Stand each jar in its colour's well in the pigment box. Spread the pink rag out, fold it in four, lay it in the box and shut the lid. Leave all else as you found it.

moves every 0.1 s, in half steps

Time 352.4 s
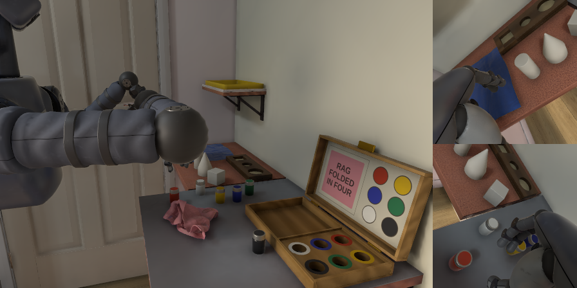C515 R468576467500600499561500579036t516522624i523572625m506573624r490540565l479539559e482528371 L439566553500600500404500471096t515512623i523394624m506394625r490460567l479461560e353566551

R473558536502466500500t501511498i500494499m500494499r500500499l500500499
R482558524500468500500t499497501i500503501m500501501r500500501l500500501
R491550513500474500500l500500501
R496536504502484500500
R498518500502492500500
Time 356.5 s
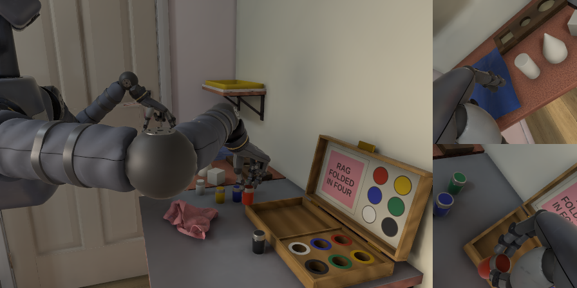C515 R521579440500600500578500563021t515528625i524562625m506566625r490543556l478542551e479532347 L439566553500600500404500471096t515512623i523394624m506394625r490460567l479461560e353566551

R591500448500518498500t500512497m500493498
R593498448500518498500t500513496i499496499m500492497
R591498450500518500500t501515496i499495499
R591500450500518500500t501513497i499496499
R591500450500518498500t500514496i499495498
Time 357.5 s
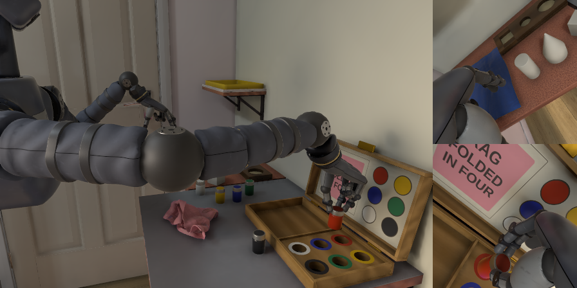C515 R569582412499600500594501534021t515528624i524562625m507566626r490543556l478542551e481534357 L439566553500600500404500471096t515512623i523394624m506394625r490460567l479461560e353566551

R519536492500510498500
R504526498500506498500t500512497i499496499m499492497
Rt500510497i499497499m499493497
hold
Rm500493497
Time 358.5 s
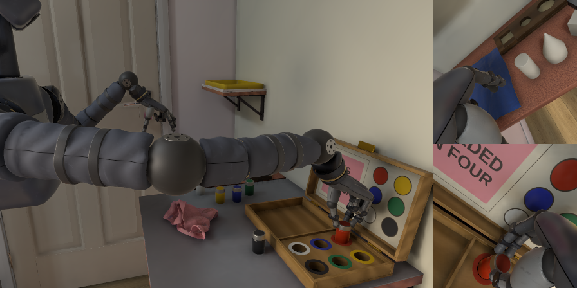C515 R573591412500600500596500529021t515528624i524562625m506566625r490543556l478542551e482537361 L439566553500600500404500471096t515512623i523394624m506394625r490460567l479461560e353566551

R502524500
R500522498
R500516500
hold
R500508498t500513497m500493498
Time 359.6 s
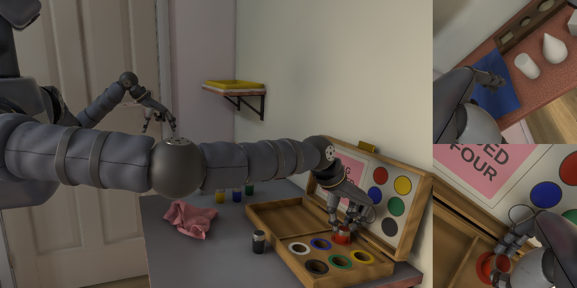C515 R573593412500600500596500529021t515528624i524562625m506566625r490543556l478542551e482539362 L439566553500600500404500471096t515512623i523394624m506394625r490460567l479461560e353566551

Rt499510498i500498500m500494498
hold
Rm500493497
Ri499497499
R500502500
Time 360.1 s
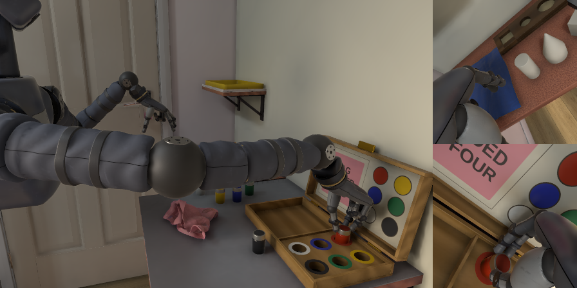C515 R573593411500600500596500529022t515528624i524562626m506566625r490543556l478542551e482539362 L439566553500600500404500471096t515512623i523394624m506394625r490460567l479461560e353566551

R500506500
R500506500
R500506500
hold
R500506498t499512497
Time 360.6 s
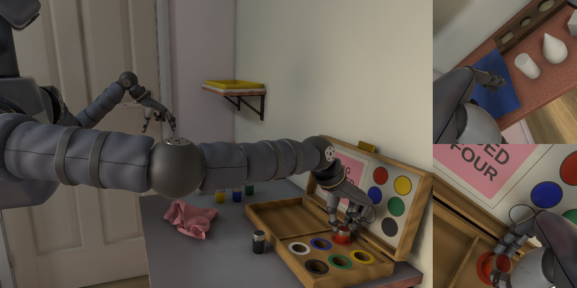C515 R573594412500600500596500529021t515528624i524562626m506566625r490543556l478542551e482539362 L439566553500600500404500471096t515512623i523394624m506394625r490460567l479461560e353566551

R500508498t500513496m500493497
Rt500515496i499497499m500492497
R500504498
R502502498t500515496i499496499
hold
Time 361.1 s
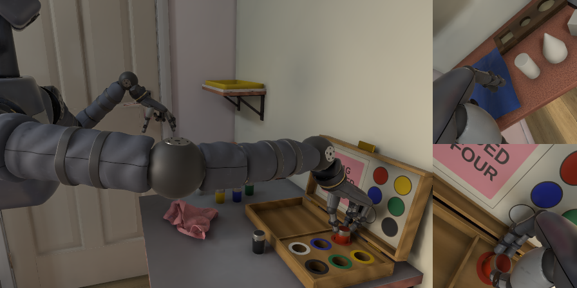C515 R573594412500600500596500529021t515528624i523562626m506566625r490543556l478542551e482539362 L439566553500600500404500471096t515512623i523394624m506394625r490460567l479461560e353566551

R502500498
R502502496
R500504498
Rt499513497i500497499
R500504500t500515496i499496499m500491497
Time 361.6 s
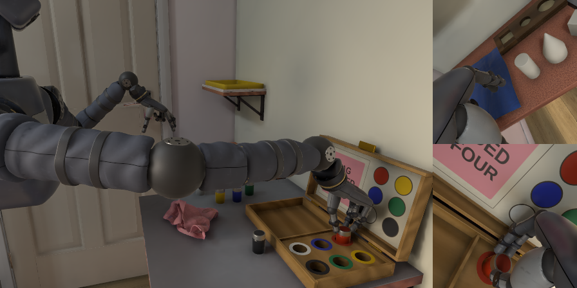C515 R573594411500600500596500529021t515528624i524562626m506566625r490543556l478542551e482539362 L439566553500600500404500471096t515512623i523394624m506394625r490460567l479461560e353566551

R500506500
hold
R498504500
R498502500
hold
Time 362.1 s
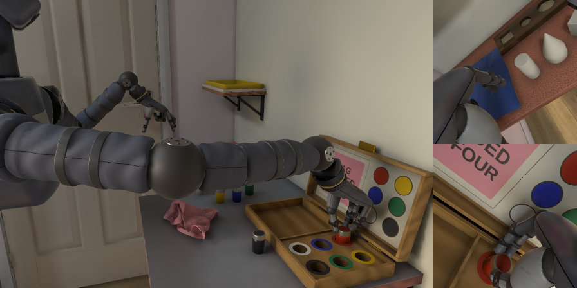C515 R573594412500600500596500529021t515528624i523562626m506566625r490543556l478542551e482539362 L439566553500600500404500471096t515512623i523394624m506394625r490460567l479461560e353566551

R500504498
R500506498
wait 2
R498504502
R498504500
R500504498
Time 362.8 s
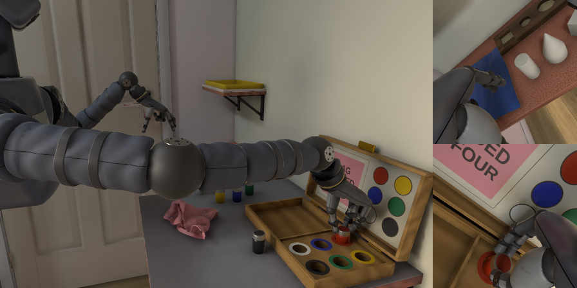C515 R572594411500600500596500529021t515528624i523562626m506566625r490543556l478542551e481539362 L439566553500600500404500471096t515512623i523394624m506394625r490460567l479461560e353566551

hold
R500506500
R500508500
hold
R502504502
hold
R500506502
hold
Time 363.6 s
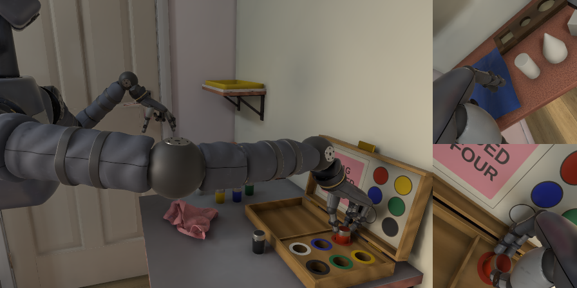C515 R573594412500600500596500529021t515528624i523562626m506566625r490543556l478542551e482539362 L439566553500600500404500471096t515512623i523394624m506394625r490460567l479461560e353566551

R500508500
hold
R500506502
R502504502
R502504500
hold
R500506498
hold
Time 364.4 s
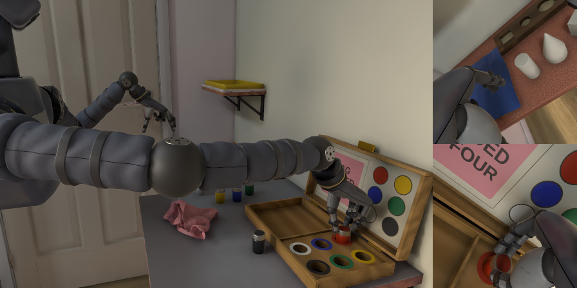C515 R573594412500600500596500529021t515528624i523562626m506566625r490543556l478542551e482539363 L439566553500600500404500471096t515512623i523394624m506394625r490460567l479461560e353566551

R500508500
R502506500
R502504498
R500504498
hold
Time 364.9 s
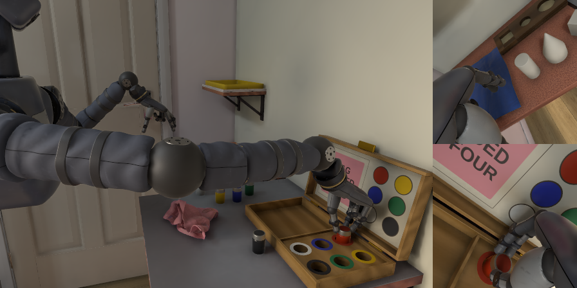C515 R573594412500600500596500529021t515528624i523562626m506566625r490543556l478542551e482539363 L439566553500600500404500471096t515512623i523394624m506394625r490460567l479461560e353566551

R498506498
R500508500
R500508500
R500508498
R500504496
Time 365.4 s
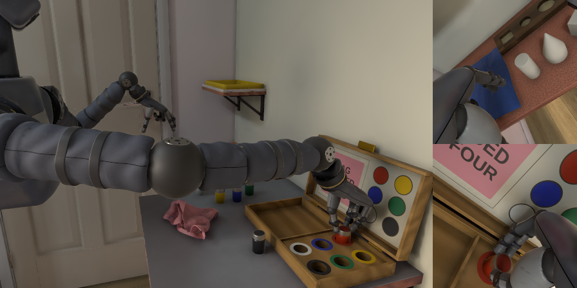C515 R573594412500600500596500529021t515528624i523562626m506566625r490543556l478542551e482539363 L439566553500600500404500471096t515512623i523394624m506394625r490460567l479461560e353566551

R501504494t499515496i500496499
R500504496
R498502496
R498502496
R498500496
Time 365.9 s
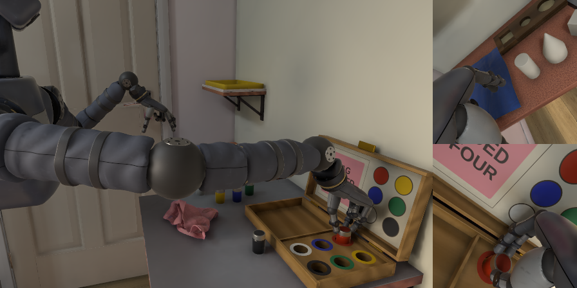C515 R573594411500600500596500529021t515528624i524562626m506566625r490543556l478542551e482539362 L439566553500600500404500471096t515512623i523394624m506394625r490460567l479461560e353566551

R496500496
R498502498
R500502500t500513496i499497499m500492497
R502504502t500515496i499496499m500491497
R500506502t500513496i499497499m500492497
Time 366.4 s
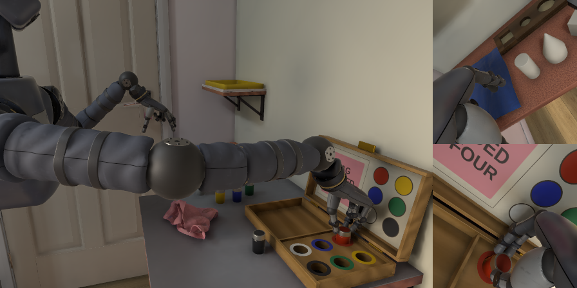C515 R572594411500600500596500529021t514528624i524562626m506566625r490543556l478542551e481539361 L439566553500600500404500471096t515512623i523394624m506394625r490460567l479461560e353566551

R500506502t500511497i499498499m500493498
R502504500t500513496m500492497
R498502502t500514496i499497499
Rt500515496
R498500502i500496499m500491497
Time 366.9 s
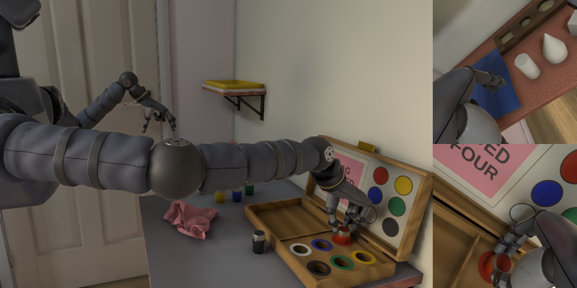C515 R572594411500600500596500529021t514528624i523562625m506566625r490543556l478542551e481539361 L439566553500600500404500471096t515512623i523394624m506394625r490460567l479461560e353566551

R500498504
R500498504t500512497i500497500m500492498
R498502502t500510497i499498499m500493498
hold
R500504500i499498499
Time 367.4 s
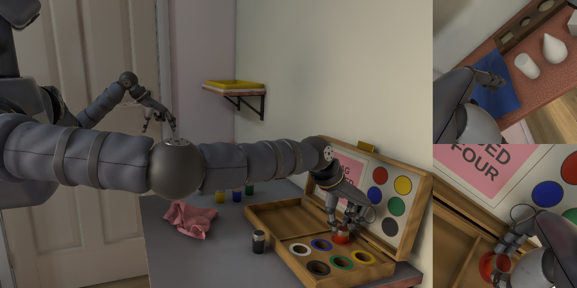C515 R572594412500600500596500529022t514528624i524562625m507567625r490543556l478542551e481539361 L439566553500600500404500471096t515512623i523394624m506394625r490460567l479461560e353566551

R500504500
R500506500
R500506498t501513497i500497500m499492498
R500504498t501514496i499496499m499491497
R502502500t501515496
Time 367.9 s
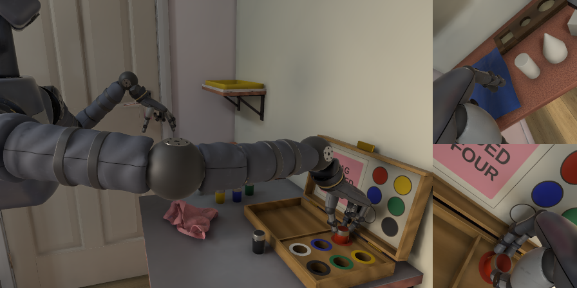C515 R572594412500600500596500529021t514528624i524562625m506566625r490543556l478542551e481539361 L439566553500600500404500471096t515512623i523394624m506394625r490460567l479461560e353566551

R502502502
R502500502
hold
R502500502t501513497i500497500m500492498
R504498502t501510498i500498500m500493498
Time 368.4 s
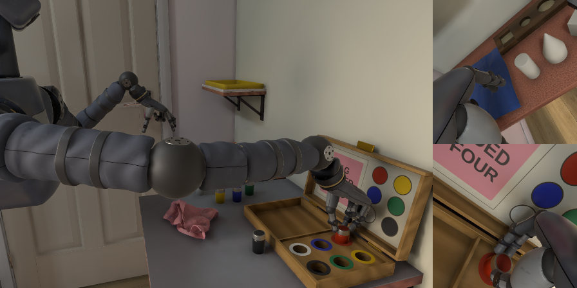C515 R572594412500600500596500529021t515528624i524562625m506566625r490543556l478542551e482539362 L439566553500600500404500471096t515512623i523394624m506394625r490460567l479461560e353566551

hold
hold
R502502500
R502504500
R500506500
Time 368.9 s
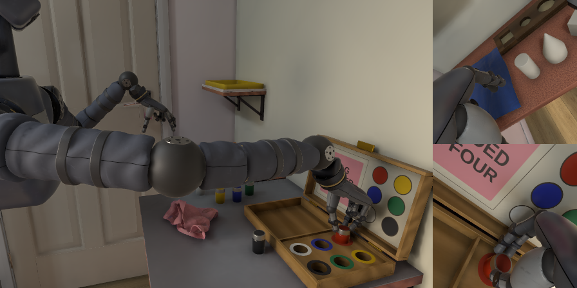C515 R573594412500600500596500529022t515528624i524562626m506566625r490543556l478542551e482539363 L439566553500600500404500471096t515512623i523394624m506394625r490460567l479461560e353566551

Rt500512497i499497499m500492497
Rt501514496i499496499
Rt501515496m500491497
R500502498
R502502498
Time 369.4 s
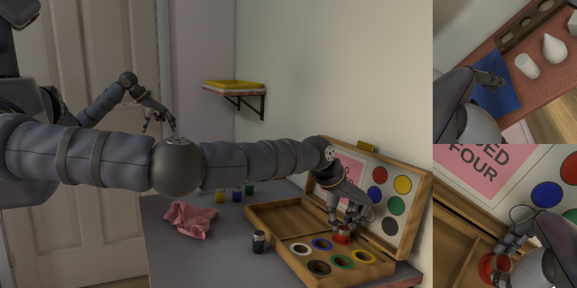C515 R573594412500600500596500529021t515528624i524562626m506566625r490543556l478542551e482539363 L439566553500600500404500471096t515512623i523394624m506394625r490460567l479461560e353566551

R502502498
R504500496t500513496m500492497
Rt500515496m500491497
R500502498
R500504500t500510497i500498499m500493497
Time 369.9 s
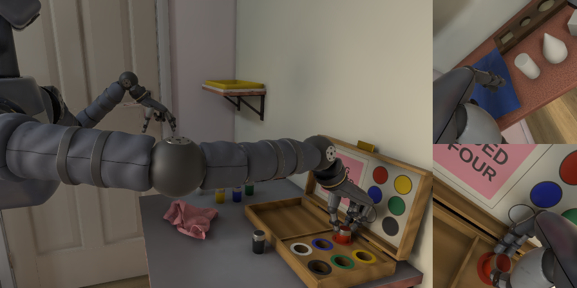C515 R573594412500600500596500529021t515528624i524562626m506566625r490543556l478542551e482539363 L439566553500600500404500471096t515512623i523394624m506394625r490460567l479461560e353566551

R500504500
R500506500t500511497
Rm500493498
R500504500t500512497
R500506500t500514496i499497499m500492497
R500508500t500515496i499496499m500491497
hold
R500508500
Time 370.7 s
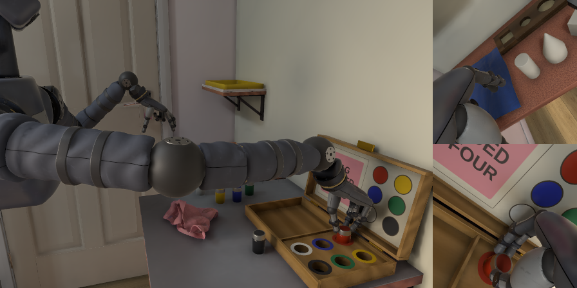C515 R573594412500600500596500529021t515528624i524562625m506566625r490543556l478542551e482539364 L439566553500600500404500471096t515512623i523394624m506394625r490460567l479461560e353566551

hold
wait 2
R499508492
R497506488
R495504490
R497504492
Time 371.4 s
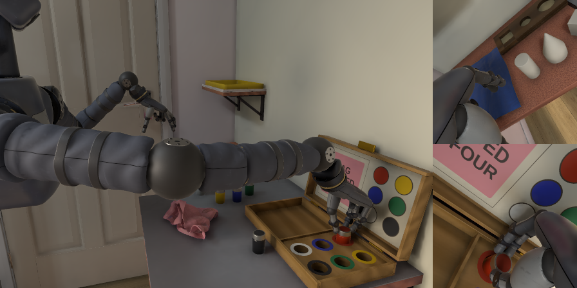C515 R573594411500600500596500529021t515528624i524562625m506566625r490543556l478542551e481539362 L439566553500600500404500471096t515512623i523394624m506394625r490460567l479461560e353566551

R499504492
R499502494
R498502496
R498500498
R496500502
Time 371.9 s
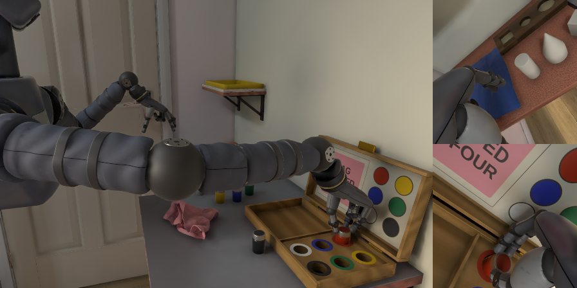C515 R572594411500600500596500529021t515528624i524562625m506566625r490543556l478542551e481539361 L439566553500600500404500471096t515512623i523394624m506394625r490460567l479461560e353566551

R498502502
R500502502t500510498i499498500m500493498
R500504504500500500500
hold
Rt500512497i500497499
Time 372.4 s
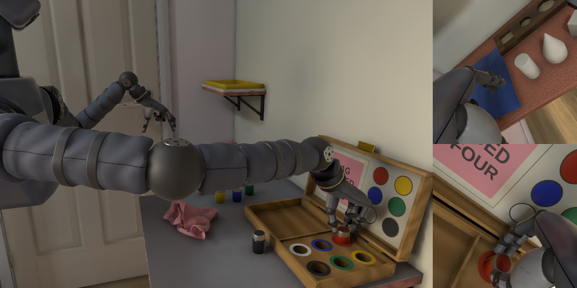C515 R572594411500600500596500529022t515528624i523562626m507566625r490543556l478542551e481539361 L439566553500600500404500471096t515512623i523394624m506394625r490460567l479461560e353566551

R502506502t500514496m500492497
R500502502t500515495i499496498m499491497
R498502504
R498502502t500515496i499496499
R498498502t500513496i500497499m500492497
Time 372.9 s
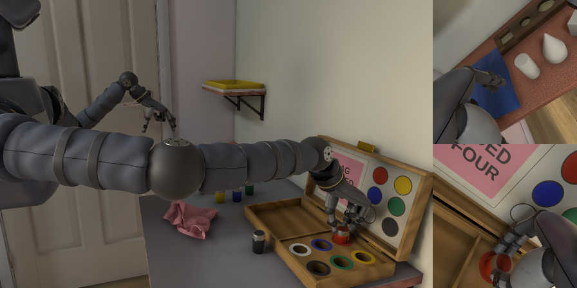C515 R572594412500600500596500529021t515529624i524562625m506566625r490543556l478542551e481539361 L439566553500600500404500471096t515512623i523394624m506394625r490460567l479461560e353566551

R500498502t500514496i500496499m500491497
R502502502t500510498i500498500m501493498
R500504500
hold
Rt500512497i499497499m500492498
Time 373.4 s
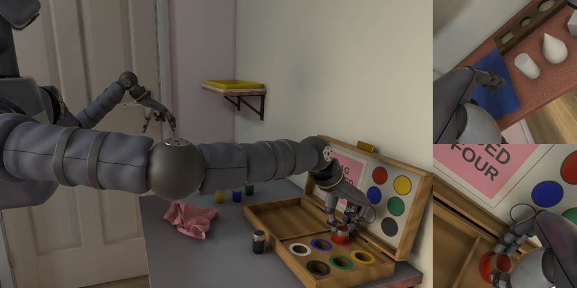C515 R572594412500600500596500529021t515528624i524562626m507566625r490543556l478542551e481539361 L439566553500600500404500471096t515512623i523394624m506394625r490460567l479461560e353566551

R500506498t500514496i499496499m499492497
R500504500t500515496m499491497
R500502502
R502502500
R502500500
R502500502
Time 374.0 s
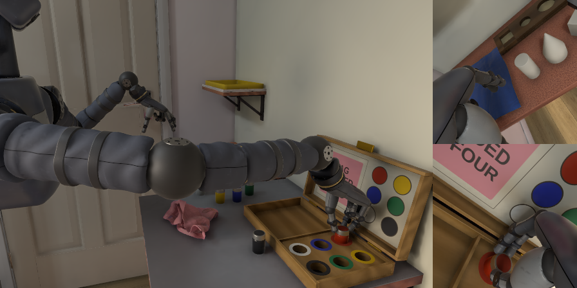C515 R572594412500600500596500529021t515528624i524562626m506566625r490543556l478542551e481539361 L439566553500600500404500471096t515512623i523394624m506394625r490460567l479461560e353566551

R502500502t500513496i499497499m500492497
R502498502t500510497i499498499m500493498
R502498502
R502500502
R502502502
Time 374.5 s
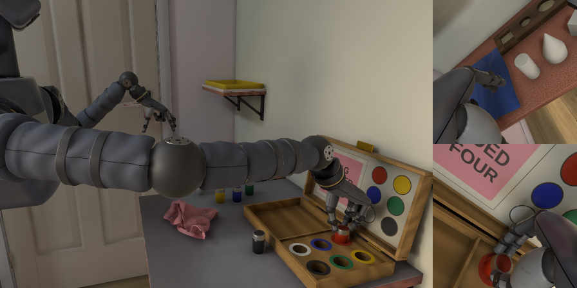C515 R572594413500600500596500529022t515528624i523562625m506566625r490543556l478542551e482539363 L439566553500600500404500471096t515512623i523394624m506394625r490460567l479461560e353566551

R500506500
R500506500
R500506500t501512497i500497499m500492497
Rt501514496
R500504498t501515496i500496499m500491497
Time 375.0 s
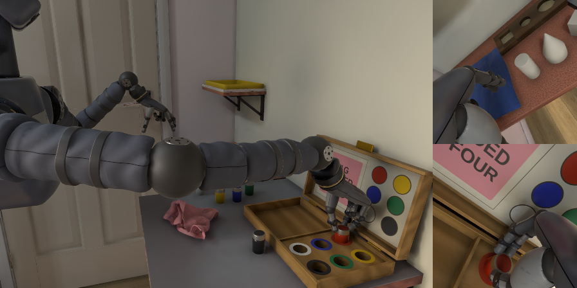C515 R572594413500600500596500529021t515528624i524562625m506566625r490543556l478542551e482539363 L439566553500600500404500471096t515512623i523394624m506394625r490460567l479461560e353566551

R502502498i499496499
hold
R502502500
R504500498
R504502498
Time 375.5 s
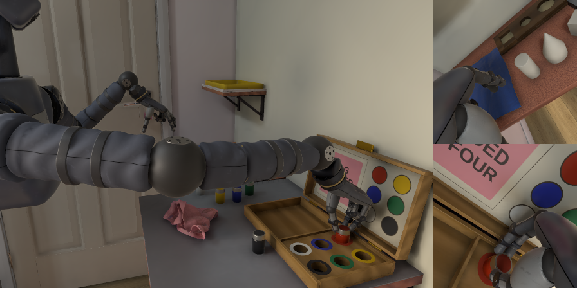C515 R573594413500600500596500529021t515528624i524562625m506566625r490543556l478542551e482539363 L439566553500600500404500471096t515512623i523394624m506394625r490460567l479461560e353566551

R502504500
R500504498
R500506498
hold
R500506498
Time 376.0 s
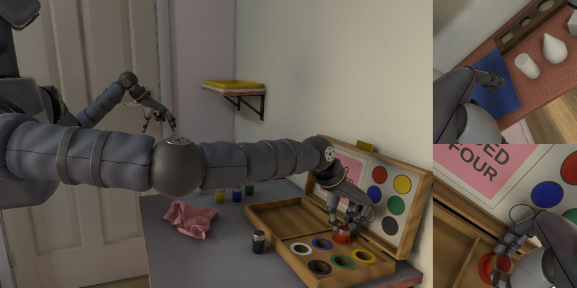C515 R573594413500600500596500529021t515528624i524562625m506566625r490543556l478542551e482539364 L439566553500600500404500471096t515512623i523394624m506394625r490460567l479461560e353566551

R500504498
R502502496
hold
R502500496
R504500496
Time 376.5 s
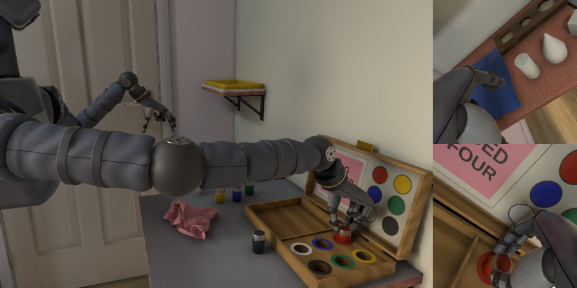C515 R574594412500600500596500529021t515528624i524562625m506566625r490543556l478542551e482539364 L439566553500600500404500471096t515512623i523394624m506394625r490460567l479461560e353566551

R502500496
R500498498t499513496i500497499m500492497
Rt499512497i500498499
Rt499510497m500493497
hold
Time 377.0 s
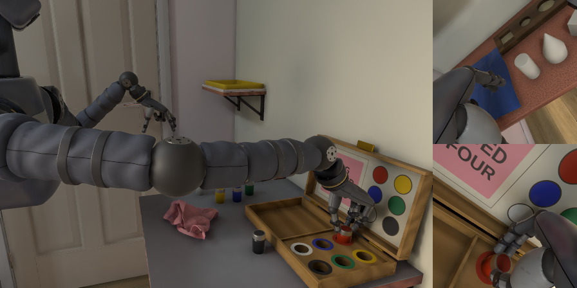C515 R574593412500600500596500529021t515528624i524562625m506566625r490543556l478542551e482539364 L439566553500600500404500471096t515512623i523394624m506394625r490460567l479461560e353566551

hold
R500500500t500505499i500499500m500496499
Rt500501500i500501500m500500501
Rt500499500i500502500m500502500
Rt500498500i500503500m500503500
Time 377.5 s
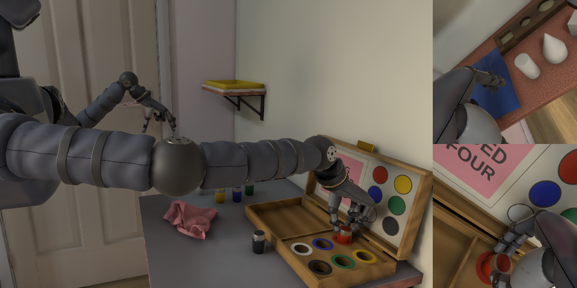C515 R574593412500600500596500529024t515527624i524563625m506568626r490543556l478542551e482539364 L439566553500600500404500471096t515512623i523394624m506394625r490460567l479461560e353566551

Rt500496500i500504500m500504499
Rt500493500i500509500m500506500r500499502l500499501
Rm500504500r500497503l501497503
Rt500497500r500498506l500499504
Rr500499504l500499503
